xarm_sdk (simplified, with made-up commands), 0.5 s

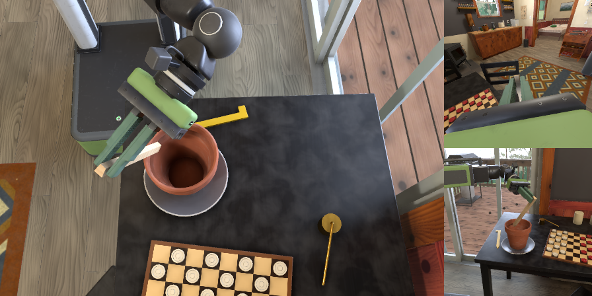R 693 137 336, 62 -71 -35, -70 -69 16, 14. Camera 896 286 896, -36 4 -93, 10 100 1
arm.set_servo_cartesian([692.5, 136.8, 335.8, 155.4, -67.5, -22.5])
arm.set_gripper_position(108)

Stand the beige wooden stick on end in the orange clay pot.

arm.set_servo_cartesian([667.3, 180.1, 325.0, 179.3, -67.1, -47.4])
arm.set_gripper_position(4)
